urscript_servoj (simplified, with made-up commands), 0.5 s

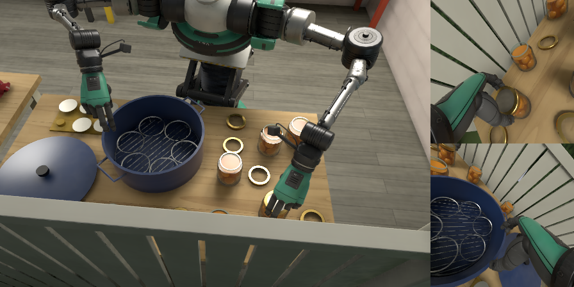R joints 111 70 -81 122 80 -65 27, 537 -185 178, 0 0 -100, 89 46 0, 79, tips 15 0 124, 24 94 126, 6 94 126, -10 40 66, -22 39 59. L joints 129 69 -117 92 92 -45 8, 637 353 103, 0 0 -100, -96 27 0, 67, tips 15 -4 124, 24 -87 125, 7 -86 125, -10 -43 56, -22 -42 51. Torso joints 104. Base. Camera 1028 268 854, -57 -14 -81, -27 96 2
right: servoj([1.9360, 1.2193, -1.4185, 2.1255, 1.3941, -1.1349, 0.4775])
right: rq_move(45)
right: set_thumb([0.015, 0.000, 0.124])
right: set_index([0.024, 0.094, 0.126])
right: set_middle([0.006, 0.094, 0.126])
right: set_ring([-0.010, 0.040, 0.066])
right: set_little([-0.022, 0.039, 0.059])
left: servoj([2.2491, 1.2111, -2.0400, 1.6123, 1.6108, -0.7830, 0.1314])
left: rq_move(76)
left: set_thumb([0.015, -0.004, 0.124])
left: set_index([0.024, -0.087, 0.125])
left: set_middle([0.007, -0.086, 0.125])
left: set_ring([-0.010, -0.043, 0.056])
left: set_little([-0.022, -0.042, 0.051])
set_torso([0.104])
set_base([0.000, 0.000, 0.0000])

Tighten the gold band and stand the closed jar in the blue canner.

right: servoj([1.9443, 1.2191, -1.4128, 2.1266, 1.3998, -1.1428, 0.4776])
right: set_index([0.024, 0.095, 0.125])
left: servoj([1.9483, 1.0070, -1.6897, 1.0865, 2.2386, -1.2516, -1.2347])
left: rq_move(115)
left: set_thumb([0.016, -0.016, 0.124])
left: set_index([0.023, -0.080, 0.125])
left: set_middle([0.007, -0.080, 0.124])
left: set_ring([-0.011, -0.043, 0.056])
set_torso([0.101])
set_base([0.000, 0.000, -0.0002])
